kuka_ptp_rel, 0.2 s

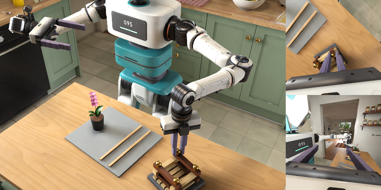R joints 64 37 -37 89 -36 82 -48, 412 -54 383, -37 93 -7, 93 35 -13, 128. L joints 77 74 -72 91 -94 96 -113, 447 470 94, 0 0 -100, -77 63 0, 19. Torso joints 397. Base. Camera 1130 837 952, -62 -48 -61, -61 80 -1

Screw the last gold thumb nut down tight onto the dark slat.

L: PTP_REL {A1 -0.39, A2 -0.07, A3 0.47, A4 -0.04, A5 -0.12, A6 0.09, A7 -25.70}
L: GRIP(0.0)
